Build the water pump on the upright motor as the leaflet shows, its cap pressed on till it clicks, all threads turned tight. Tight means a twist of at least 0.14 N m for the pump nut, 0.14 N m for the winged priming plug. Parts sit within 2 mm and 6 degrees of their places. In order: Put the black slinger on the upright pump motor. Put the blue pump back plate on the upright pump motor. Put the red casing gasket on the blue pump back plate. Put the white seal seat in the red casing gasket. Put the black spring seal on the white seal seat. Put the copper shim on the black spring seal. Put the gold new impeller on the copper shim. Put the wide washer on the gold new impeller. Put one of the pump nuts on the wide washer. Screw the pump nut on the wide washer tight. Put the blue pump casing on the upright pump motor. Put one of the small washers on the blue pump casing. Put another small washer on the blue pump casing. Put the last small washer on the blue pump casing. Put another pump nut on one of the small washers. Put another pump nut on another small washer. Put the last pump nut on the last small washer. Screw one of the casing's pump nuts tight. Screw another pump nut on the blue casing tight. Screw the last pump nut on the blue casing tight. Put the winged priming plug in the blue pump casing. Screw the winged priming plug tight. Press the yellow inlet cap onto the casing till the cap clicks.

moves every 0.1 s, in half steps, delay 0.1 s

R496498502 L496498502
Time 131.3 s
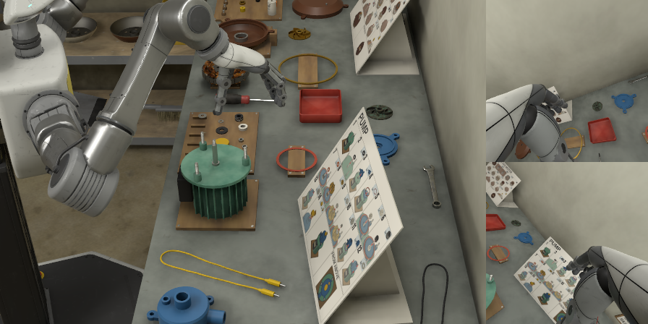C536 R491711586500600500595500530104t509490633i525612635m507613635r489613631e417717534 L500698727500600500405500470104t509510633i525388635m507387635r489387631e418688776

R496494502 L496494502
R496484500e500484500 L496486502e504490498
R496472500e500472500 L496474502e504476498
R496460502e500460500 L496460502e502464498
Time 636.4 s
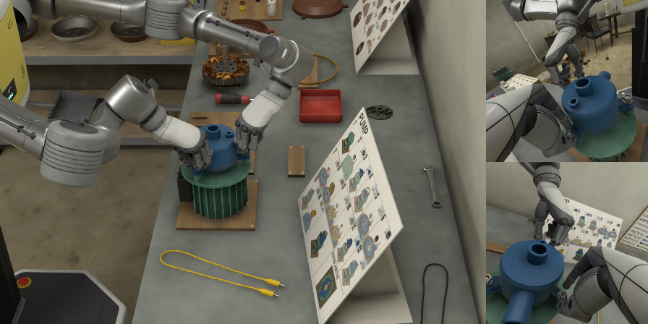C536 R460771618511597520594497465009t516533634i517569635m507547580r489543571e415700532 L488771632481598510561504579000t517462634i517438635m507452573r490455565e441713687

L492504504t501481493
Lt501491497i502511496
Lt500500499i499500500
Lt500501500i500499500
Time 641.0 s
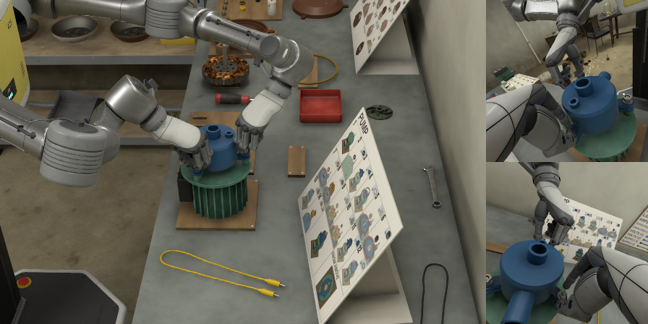C536 R460771618511597520594497465009t516533634i517569635m507547580r489543571e415700532 L488771632480598509562505579000t517461634i517437636m507453573r490456565e440712686

L492502504502506498500t501486496i502516494
Lt500495499i501505499r499500500
Lt500500499i501499500r500500501
Lt500501500
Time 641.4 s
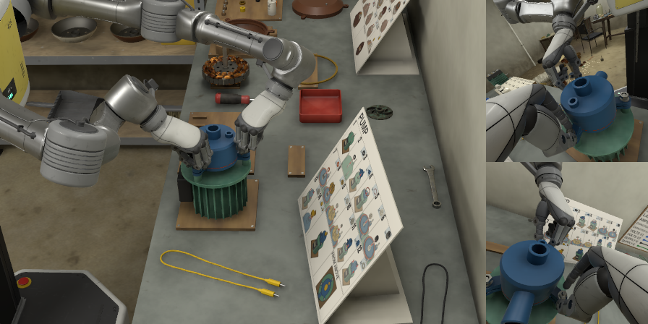C536 R460771618510597520594497465009t516533634i517569635m507547580r489543571e415700532 L488771632481598510563504578001t517462634i517436636m507453573r489456565e440711683

Li501499500
Lt500501500i500499500
Lt499503500i499497500
Lt499505500i499495500
Lt499505500i499494500
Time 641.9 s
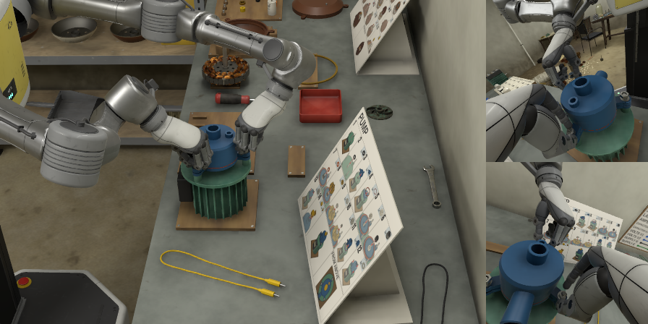C536 R460771618510597520594497465009t516533634i517569635m507547580r489543571e415700532 L488771632481598511563504578006t516466634i517434636m507453573r490456566e440711683

Lt500502500
Lt500499500
L490494504m500500501r500500501
L490490504i500501500m500500502r500501503
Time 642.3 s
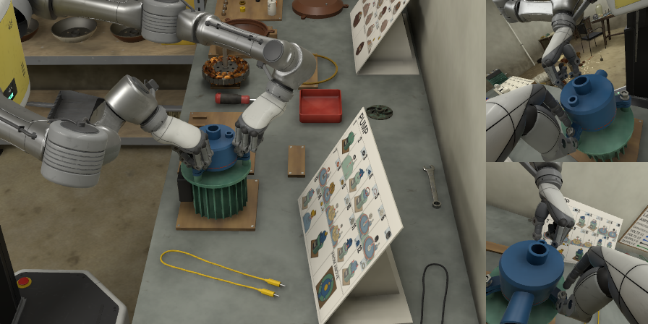C536 R460771618510597520594497465009t516533634i517569635m507547580r489543571e415700532 L488772632481598511563503578010t516467634i517430636m507453573r490456566e440711684

L492492504m500501503r500501503
Li500502500m499500505r500501503
Lt500501500m499501503r500500503
Lm500500502
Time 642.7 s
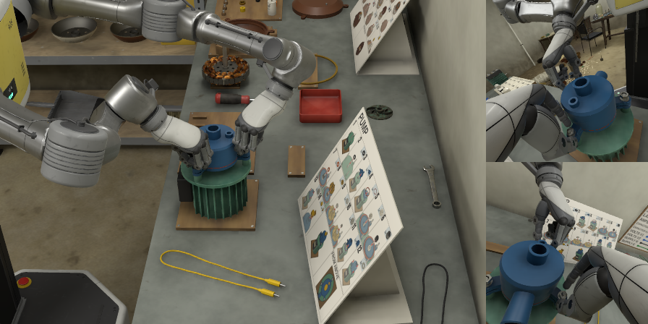C536 R460771618510597520594497465009t516533634i517569635m507547580r489543571e415700532 L488771632481598511563503578008t516467634i517431636m507454578r490457569e440711684

L492498506500496500500m500499502
L492498506500480500500m500499502
L492500506500468500500t500499500i500503499
L494500508500474502500t501496501i500506500
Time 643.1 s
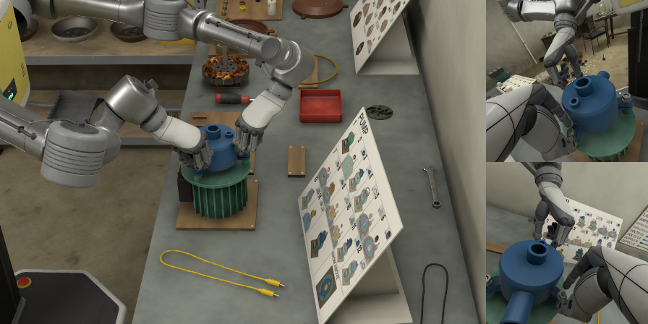C536 R460771618510597520594497465009t516533634i517569635m507547580r489543571e415700532 L488771632480598509553503585009t516467634i517432636m507453580r490456571e442713696

L494498504498488502500t501496500
L494498500t501495500i499500500
hold
Lt501492498i502509497m500500499r500500499
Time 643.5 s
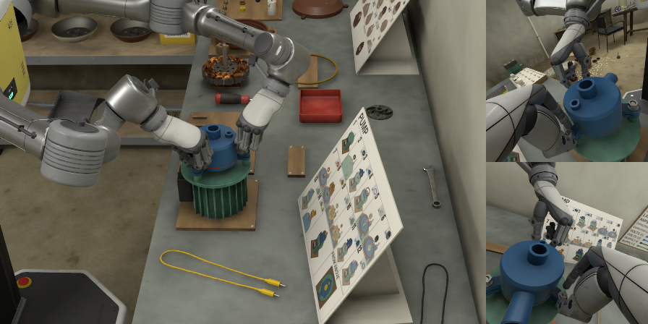C536 R460771618510597520594497465009t516533634i517569635m507547580r489543571e415700532 L487771632479597508549504587004t516464635i517435636m507453580r490456571e443714699

Lt501492498m500500498r500500498
L496500502t500493498i501509498m500500497
Lt501493498r500500498
L496502504t501491497i501509497m500500498
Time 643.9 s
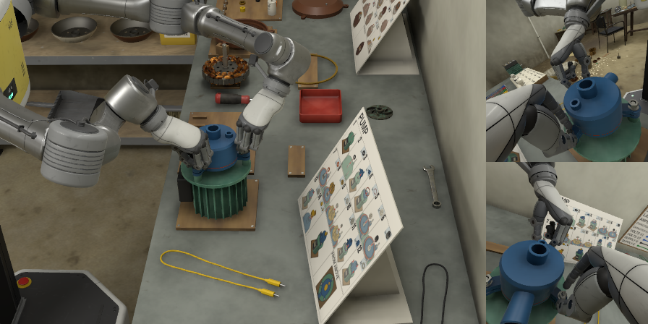C536 R460771618511597520594497465009t516533634i517569635m507547580r489543571e415700532 L487771632479597507549504587001t516463634i517438635m507453577r490456569e443714699

L496504504t501489497i502510497m500500498r500500498
Lt501488496i502511496
L496502504500502500500t501487496i502512496
L496502502500510500500t501486496i502513496m500500499r500499499
L496502502500518498500t501486495i502514495
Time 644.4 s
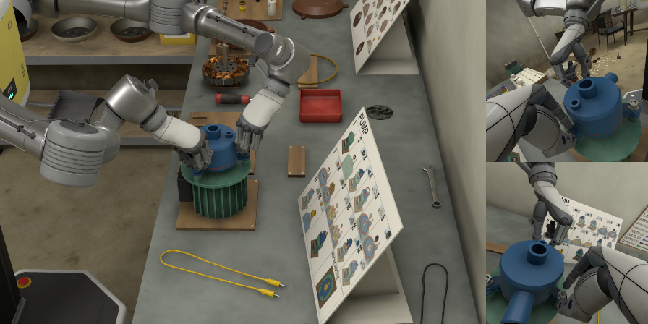C536 R460771618510597520594497465009t516533634i517569635m507547580r489543571e415700532 L487771632479597507550504587001t516462634i517438635m507453576r490456567e442714696

L496502502500522498500t501485495i502516494m500500498r500499499
L496504502502522500500t502483494i503517493
L494504502502516500500t501483494i503518493r500500499
Lt501487496i502515495
